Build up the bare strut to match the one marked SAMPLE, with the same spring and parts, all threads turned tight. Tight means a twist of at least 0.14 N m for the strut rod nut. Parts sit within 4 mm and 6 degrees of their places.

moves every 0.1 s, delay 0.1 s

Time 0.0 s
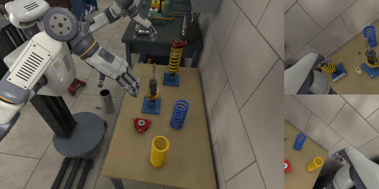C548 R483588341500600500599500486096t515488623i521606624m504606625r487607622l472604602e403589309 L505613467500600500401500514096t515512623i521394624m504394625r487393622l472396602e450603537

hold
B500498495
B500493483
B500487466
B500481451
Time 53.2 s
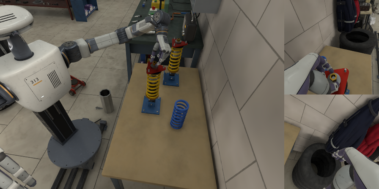C548 R434588279500600500586500449096t515488623i521606624m504606625r487607622l472604602e347589280 L519622424459588475444498583016t516475624i515432625m506456565r490459558l478460553e471623499

Lm500500506r500501504l501501504
Lm500500506l500500503
L500500500500500499500t499500500m500500502r500500502l500500502
L499499499503500494500m500500502r500500502
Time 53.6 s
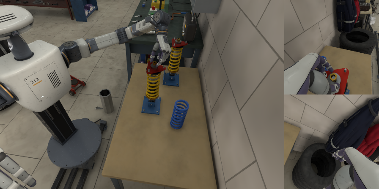C548 R434588279500600500586500449096t515488623i521606624m504606625r487607622l472604602e347589280 L519622424459588475444498583019t516477624i515430625m506457573r490460563l478461558e471623499

L498498499507499489500r500500502
L496498498510499485500r500500502l500500501
L496498498511499483500e496492505
L497498498511499482500
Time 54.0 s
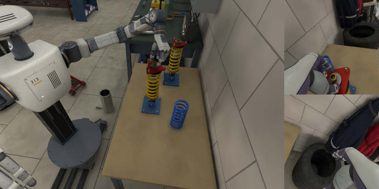C548 R434588278500600500586500449096t515488623i521606624m504606625r487607622l472604602e347589280 L519622423473595483443499582019t515477624i515430625m506457574r490460565l478461559e470622500

L497499499511499482500
L497499499510499484500
L497500499509496487500
L498500499507477493500
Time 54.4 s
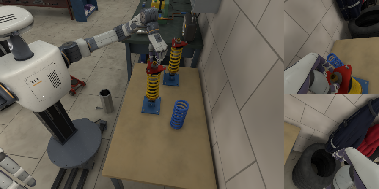C548 R434588279500600500586500449096t515488623i521606624m504606625r487607622l472604602e347589280 L518622424495600496442500581019t515477624i515430625m506457574r490460566l478461560e469619501

L499500499503456497500
L500500499500442499500
L500500499500439499500
L500500499500438500500e515482470
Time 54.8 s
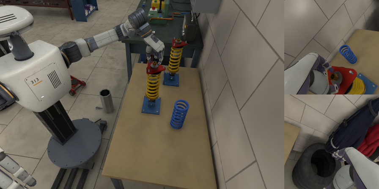C548 R434588279500600500586500449096t515488623i521606624m504606625r487607622l472604602e347589280 L518622424500600500407500537019t515477624i515430625m506457574r490460566l478461560e470617500

L500500498500439500500e513471467
L500500499500446500500e506461472
L500500499501454500500e498451477
L500500501501460501500e491444479
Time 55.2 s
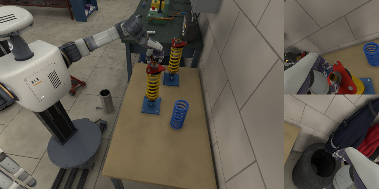C548 R434588278500600500586500449096t515488623i521606624m504606625r487607622l472604602e347589280 L518622423500600499407500464019t515477624i515430625m506457574r490460566l478461560e474608489

L500499501501457501500e487439472
L500499501500452501500e485440463
L501499501500458500500e486453465
L501499501500475499500
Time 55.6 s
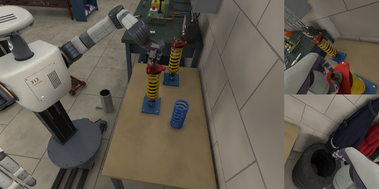C548 R434588279500600500586500449096t515488623i521606624m504606625r487607622l472604602e347589280 L518622423499600500442499418019t515477624i515430625m506457574r490460566l478461560e470586479

hold
hold
hold
L500501499501499500500t500495500i499503500
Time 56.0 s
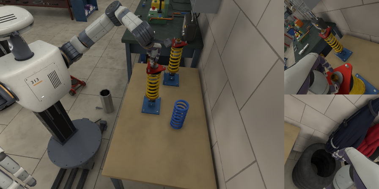C548 R434588279500600500586500449096t515488623i521606624m504606625r487607622l472604602e347589280 L518622424500600500454500411019t515477624i515430625m506457574r490460566l478461560e468580474

hold
L500500500500497500500t500496500i500504500e499496497
Lt500496500i500504500e498496498
L500499501500497500500t500496500i500504500
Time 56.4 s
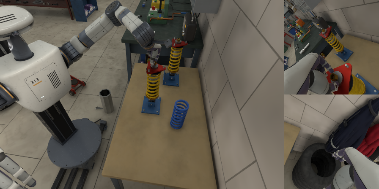C548 R434588278500600500586500449096t515488623i521606624m504606625r487607622l472604602e347589280 L518622423500600500457500410012t515472624i515433625m506457574r490460566l478461560e468580473

L500500500500498500500t500496500i500504500
L500500500500498500500t500496500i500504500
L500500500500502500500t500501500i500504500
L500500500500520500500t501497499i501504499e495500516
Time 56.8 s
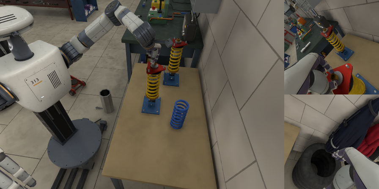C548 R434588278500600500586500449096t515488623i521606624m504606625r487607622l472604602e347589280 L518622423500600500459500409007t515469625i515437626m506457574r490460566l478461560e468579472

L500500500500541501500t501488496i502512496m500500498r500500498l501500498
L499500501500554501500t502480493i503519492m500500497r500500497e490512547
L499500501500557500500t502479492i504521491m500500497l501499497
L500500500499558499500i504520492m500500497r500500497e489525550
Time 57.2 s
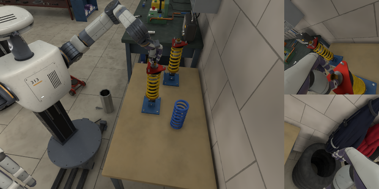C548 R434588279500600500586500449096t515488623i521606624m504606625r487607622l472604602e347589280 L518622424499600500419500441005t516467624i515439625m507457572r490460563l479461558e465581482

L500500500499559500500m500500497r500500497l500500498
L500499500499559500500m500500497r500500497l500500498
L500500500500559500500m500500497r500500497l500500498
L500500499500558499500e493528526
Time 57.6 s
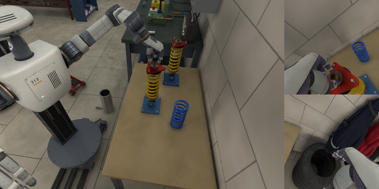C548 R434588279500600500586500449096t515488623i521606624m504606625r487607622l472604602e347589280 L518622424499600500401499514004t515467624i518439625m507457568r491460560l479460555e462592500

L500500499500558500500m500500497r500499497l500499498
L500500500499558500500
L500500500499558500500t504480493m500500497l500499498
L500500500499557500500t505479493m500499498r499499499e511503488
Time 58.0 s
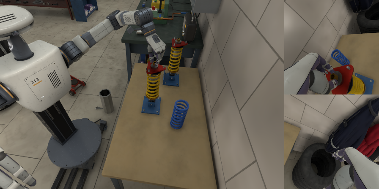C548 R434588279500600500586500449096t515488623i521606624m504606625r487607622l472604602e347589280 L518622424499600500439499579004t514467624i518439625m507456565r491459557l479459552e461601506

L500500499500558500500
L500500499500558500500
L500500499500559500500r500498499l500499499e523493460
L499500499500559500500
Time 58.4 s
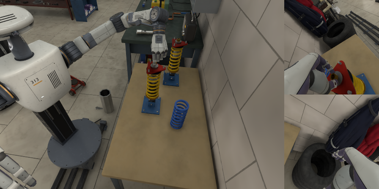C548 R434588279500600500586500449096t515488623i521606624m504606625r487607622l472604602e347589280 L519622424500600500510500599005t515467624i518439625m507456563r490458556l478459551e467601499

L499500499500555500500
L499500499500537500500
L499500499500517500500
hold
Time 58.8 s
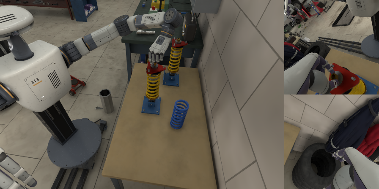C548 R434588278500600500586500449096t515488623i521606624m504606625r487607622l472604602e347589280 L519622423500600499565501576005t516467624i518439625m507456563r490457556l478458551e475600483

hold
Lt504478492
Lt502489497i500510497
L499500500501499500500t499500500i500500501
L499500500501498500500t500502500i500498500
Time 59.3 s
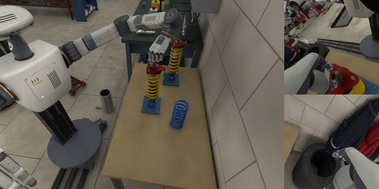C548 R434588279500600500586500449096t515488623i521606624m504606625r487607622l472604602e347589280 L519622423500600499566501575006t516468624i517439625m507456563r490457556l478458551e475600482

Lt501504500i501496500
Lt501508500i500492500m500501503r500501502l500501501
L500500500501499500500t500508500i499494500m500500506r500504504l501503503
L500500501500487500500t499504500i498496500m500501507r500501505l501502506e493498514
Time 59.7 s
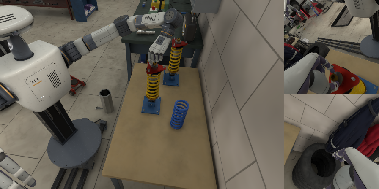C548 R434588278500600500586500449096t515488623i521606624m504606625r487607622l472604602e347589280 L518622423500600500565500576016t516475625i518432626m507456565r490458557l478459551e475600482

L500500501500466499500m500500506r500501503l501502505
L499500502500449499500i499499500m500500505r500499504l500500502
L499499501500441500500r500500503l500500502
L499499500499441500500i499500500r500499503e475506542
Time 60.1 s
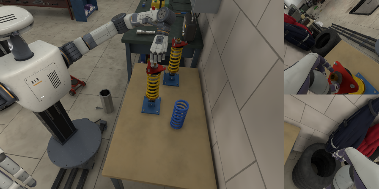C548 R434588279500600500586500449096t515488623i521606624m504606625r487607622l472604602e347589280 L518622424500600501525499597019t515477624i516430625m507457573r490459562l478461556e470600492

L500500499499440500500r500500502
L500500499499440499500l500500502
L500500500499440499500r500501501e486496515
L500499500500441499500r500501501
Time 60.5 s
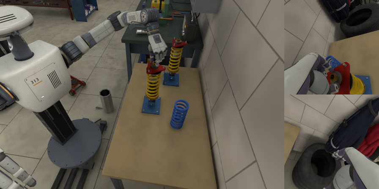C548 R434588278500600500586500449096t515488623i521606624m504606625r487607622l472604602e347589280 L518622423499600501449499586019t515477625i515430625m507456574r490459565l478461559e462602505

L500499499500441500500r500501501
L500500499500441500500l501500500e502475484
L500500499500440499500
L500500500501440499500e507464465
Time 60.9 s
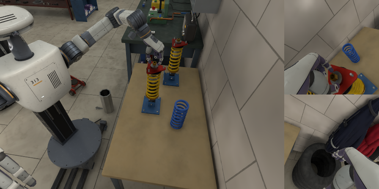C548 R434588279500600500586500449096t515488623i521606624m504606625r487607622l472604602e347589280 L518622423499600499403499526019t515477625i515430625m507456574r490460566l479461560e460596504

L500500500501440500500
L501500500501441500500e509466451
L501500499501441501500
L500500499501452501500
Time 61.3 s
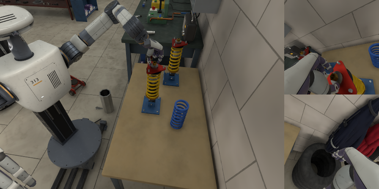C548 R434588278500600500586500449096t515488623i521606624m504606625r487607622l472604602e347589280 L518622423501600499413500450019t515477625i515430625m507456574r490460566l479461560e463584490

L499500499501472501500
hold
hold
L500500501500500500500
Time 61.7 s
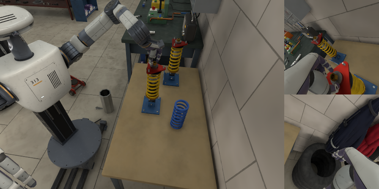C548 R434588278500600500586500449096t515488623i521606624m504606625r487607622l472604602e347589280 L518622423500600500435500424019t515477625i515430625m507456574r490460566l479461560e466579479

hold
hold
Lt500494500i500505500
hold
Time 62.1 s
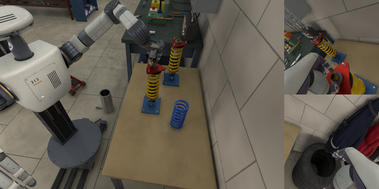C548 R434588278500600500586500449096t515488623i521606624m504606625r487607622l472604602e347589280 L518622423500600500435500424019t515477625i515430625m507456574r490460566l479461560e466579479

L499501501500499500500t500495500i500505500
Lt500495500i500505500
Lt500496500i501505500
Lt500496500i501506500
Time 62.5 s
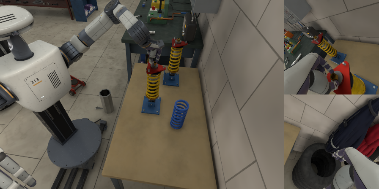C548 R434588279500600500586500449096t515488623i521606624m504606625r487607622l472604602e347589280 L518622424500600500436500423008t515469625i515436626m507456574r490460566l479461560e466579479

L500500500500499500500i500501500
L500500500500503500500t500492497i501509497r500500499l500500499
L500500500500521500500t501483494i502517493m500500497r500500497l500500497e495504517
L500500500500543500500t502478491i504523490
L500499500500556500500m500500497r500500497l501500497e489521548
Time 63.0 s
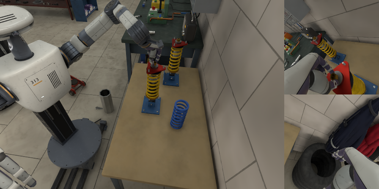C548 R434588278500600500586500449096t515488623i521606624m504606625r487607622l472604602e347589280 L518622423500600500430500429005t515467624i515438625m507456573r490460565l479461558e465580481

L500499500500559500500i504522491m500500497r500500497
L500499500500560500500m500500497r500500497l501499498
L500499499499561500500m500500497r500500497l500500498e491535539
L500499500499560500500
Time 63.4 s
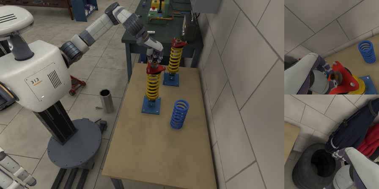C548 R434588279500600500586500449096t515488623i521606624m504606625r487607622l472604602e347589280 L518622424500600501400500497004t515467624i515439625m507456569r490460561l479460555e462590498

L500499500499560500500m500500497r500499497l500500498
L500500500500560500500
L500500499500561500500m500500497l500499498e505510499
L500499499500561499500
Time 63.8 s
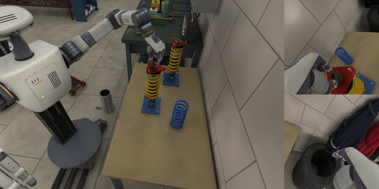C548 R434588279500600500586500449096t515488623i521606624m504606625r487607622l472604602e347589280 L519622424499600500427499569004t515467624i515439625m507456565r491459557l479460553e460601507

L499499499499560500500m500499498r499499499l500499499
L499500499499560500500
L499499499500561500500e524493460
L499499499500561500500r500498499l500499500
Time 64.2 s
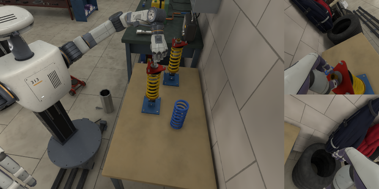C548 R434588279500600500586500449096t515488623i521606624m504606625r487607622l472604602e347589280 L519622424500600500498500600005t515467624i515439625m507455563r490459556l478459551e466601500

L499499499500557500500
L499499499500539500500
L499499500
hold
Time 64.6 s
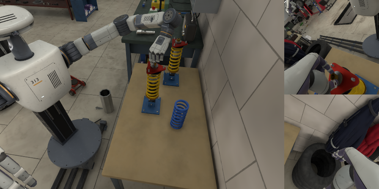C548 R434588278500600500586500449096t515488623i521606624m504606625r487607622l472604602e347589280 L519622423500600499564501577005t516467624i516439625m507455563r490457556l478458551e475599483

hold
hold
Lt501489497i502511497
L499499500500499500500t501500500i500500501e498496501
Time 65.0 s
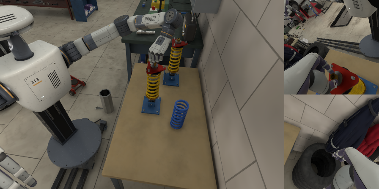C548 R434588278500600500586500449096t515488623i521606624m504606625r487607622l472604602e347589280 L519622423500600500566500575005t515467624i516439625m507455563r490457556l478458551e475599482

Lt500502500i500498500
L499500500500498500500t500504500i500496500
Lt500507500i500492499m500500502r500501502l500501501
L500500501500495500500t500507500m500503504r500504503l501502505
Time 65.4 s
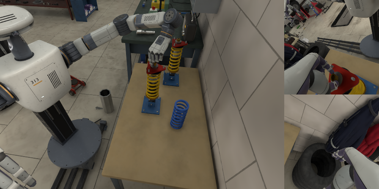C548 R434588278500600500586500449096t515488623i521606624m504606625r487607622l472604602e347589280 L518622423500600500564500576011t515472624i516436625m507455563r490457556l478458551e474598483

L500500501500478500500t500504500m500502507r500501505l500501503
L500500501500458500500m499501507r500501503l501502503
L500500501500445500500m499499506r500499505l501502503e476505548
L499499501500441500500m500499504
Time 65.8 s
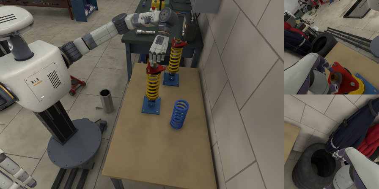C548 R434588278500600500586500449096t515488623i521606624m504606625r487607622l472604602e347589280 L518622423500600501534499594018t515477624i515430625m506457571r490459561l478461555e472600490

L499499500499441499500r500499503
L500500499499441499500r500500502l500500501
L500500499499442499500l500500501e483500521
L500500499499442500500r500501501
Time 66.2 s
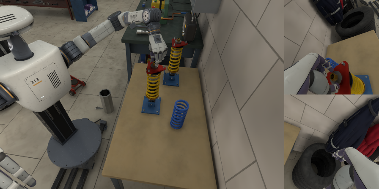C548 R434588279500600500586500449096t515488623i521606624m504606625r487607622l472604602e347589280 L518622424500600501458499591019t515477624i516429625m507456574r490459565l479462558e463602504

L500499499499442500500r500501501l500499501
L500500499500441500500e498478491
L500500499500441499500
L500500500501441500500
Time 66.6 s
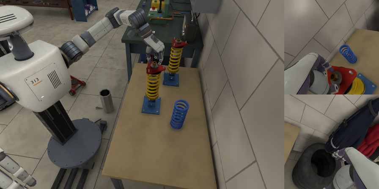C548 R434588279500600500586500449096t515488623i521606624m504606625r487607622l472604602e347589280 L518622424499600500407500537019t515477624i516429625m507456574r490460566l479461559e460597506

L500500500501441500500e508464462
L501500500501441500500
L501500499501441500500e508467450
L500500499501444501500
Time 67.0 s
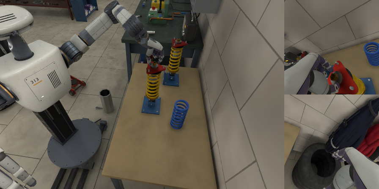C548 R434588279500600500586500449096t515488623i521606624m504606625r487607622l472604602e347589280 L518622424501600499408500462019t515477624i516429625m507456574r490460566l479461559e462585493

L499500499501462501500
L499500500501482501500
hold
hold
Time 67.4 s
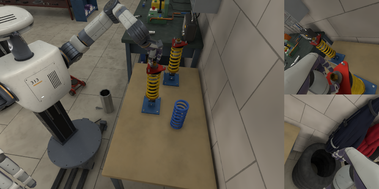C548 R434588278500600500586500449096t515488623i521606624m504606625r487607622l472604602e347589280 L518622423500600500432500426019t515477624i516429625m507456574r490460566l479461559e465579480

hold
L500500499500499500500t500496500i500503500
hold
L500500500500498500500t500496500
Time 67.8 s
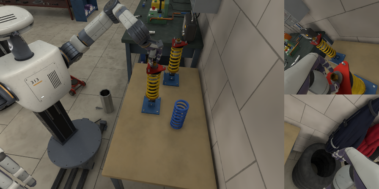C548 R434588278500600500586500449096t515488623i521606624m504606625r487607622l472604602e347589280 L518622423500600500433500426016t515475624i516431625m507456574r490460566l479461559e465579480

L500500501500498500500t500496500i500503500
L500500501500497500500
Lt500496500i500503500
L500500500500498500500t500497500i500503500
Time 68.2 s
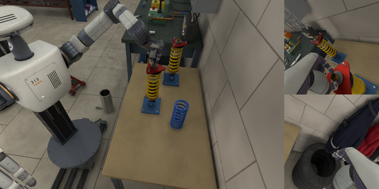C548 R434588279500600500586500449096t515488623i521606624m504606625r487607622l472604602e347589280 L518622424500600500435500424010t515470624i516434625m507456574r490460566l479461559e465578479

L500500500500502500500t500497500
L500501500500521500500t500501500i500503500e495504518
L500501500500543500500i500503500
L500500501500556500500t500496499i500502499
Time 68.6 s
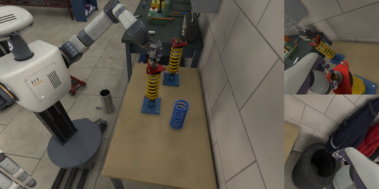C548 R434588278500600500586500449096t515488623i521606624m504606625r487607622l472604602e347589280 L518622423500600500424500434008t515469624i516436625m507456574r490460566l479461559e465579481

L500499501500560500500t501487497i501511497m500500498r500500498l500500499e490530550
L500500500500560500500t502479493i503519493m500500497r500500497l501500497
L500500500499560500500t501477492i503520493m500500497r500500497
L500500500499560500500i504521492m500500497r500500497l501499497e494533530
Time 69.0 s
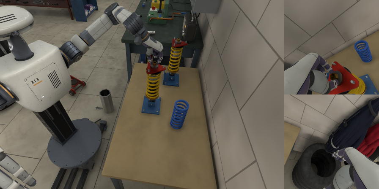C548 R434588279500600500586500449096t515488623i521606624m504606625r487607622l472604602e347589280 L518622424499600501400499507005t515467624i515437625m507456571r490460564l479461557e461589498

L500499500499560500500t502485495i503514495m500500497r500500497
L500500500500560500500t503483494i503516494m500500497r500500497l500500498
L500500499499561500500t503481493i502519493m500500497r500500497l500500498
L500500499499561500500t504479492i503521492m500500497l500500498e511505489
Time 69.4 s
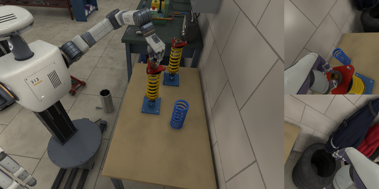C548 R434588279500600500586500449096t515488623i521606624m504606625r487607622l472604602e347589280 L518622424499600501435499576005t514467624i516437625m507456568r491460560l479460554e460600507

L500499499499560500500m500500497r500499497l500499498
L500499499500560499500i503520492m500500497l500499498
L499500499500560500500t505479492m500499498e523493461
L499500499500561500500m500499498r499499499l500499499
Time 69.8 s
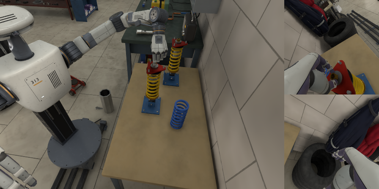C548 R434588279500600500586500449096t515488623i521606624m504606625r487607622l472604602e347589280 L519623424500600500507500600005t514467624i517438625m507456564r491459557l479459552e466601500

L499499499500557500500
L499499499500538500500t505482494i502517494r499498499
L499499499500517500500t505479492i502518493
L498499500500504500500t504477492i502519493
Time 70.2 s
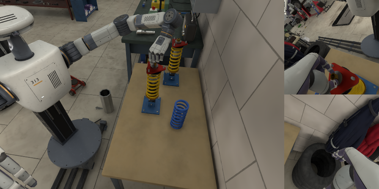C548 R434588278500600500586500449096t515488623i521606624m504606625r487607622l472604602e347589280 L519623423500600500565500576006t515467624i516438625m507455562r490458556l478458551e474599483

hold
hold
L499499499501499500500t502488496i502510497
Lt500500499i500500499
L499500500501498500500t500502500i500498500
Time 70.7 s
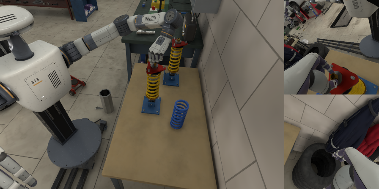C548 R434588279500600500586500449096t515488623i521606624m504606625r487607622l472604602e347589280 L519622423500600499566501575006t515467624i515438625m507455562r490457556l478458551e475599482

L499500500t501503500i500496500
L499500500500498499500t501507500i500492501m500500502r500501502l500501501
L500500500500495499500t500508500i500494501m500502507r501503503l501503503e496497506
L500500501500476500500t500505500m500502508r500502506l500501504
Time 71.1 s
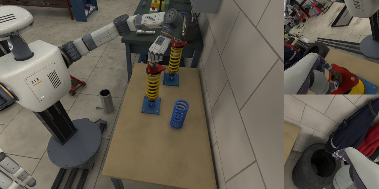C548 R434588278500600500586500449096t515488623i521606624m504606625r487607622l472604602e347589280 L518622423500600500565500576013t516472624i515433625m507455563r490458556l478458551e475599483

L500500501500455500500m499501507r500501504l500501503
L500500502500441500500m499499505e475506551
L500499501500437500500t500499500m500500502r500500502l500500503
L499499500499438499500m500500502r500500502
